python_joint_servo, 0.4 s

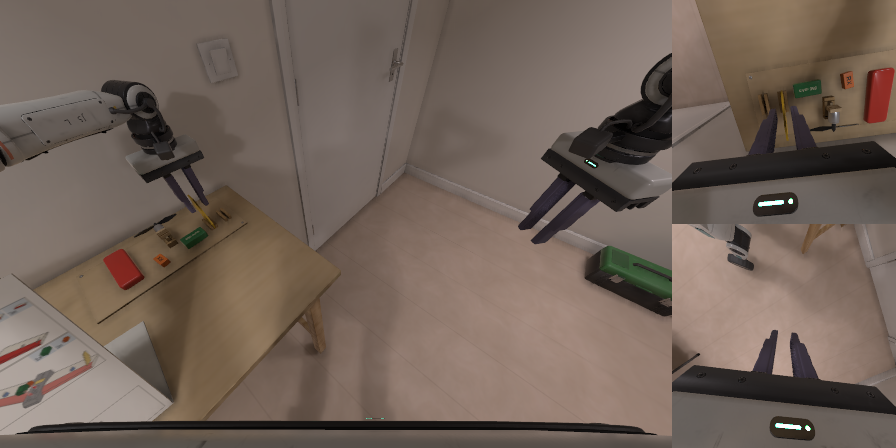R joints 124 69 -118 105 -78 91 113, 422 -379 175, 0 0 -100, 98 18 -1, 24. L joints 95 41 -104 57 -81 83 64, 588 375 88, 0 0 -100, -76 65 0, 26. Torso joints 389. Base. Head 0 49. Camera 148 0 505, 66 0 -75, 0 -100 0
right.servo_j([2.156, 1.209, -2.056, 1.828, -1.362, 1.591, 1.964])
right.gripper.move(0.024)
left.servo_j([1.661, 0.722, -1.822, 0.997, -1.408, 1.450, 1.122])
left.gripper.move(0.026)
torso.move(0.389)
base.move(0.000, 0.000, 0.000)
head.move(0.001, 0.849)

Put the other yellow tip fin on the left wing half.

right.servo_j([2.157, 1.210, -2.056, 1.829, -1.361, 1.593, 1.964])
left.servo_j([1.622, 0.712, -1.868, 0.988, -1.390, 1.375, 1.118])
head.move(-0.001, 0.848)
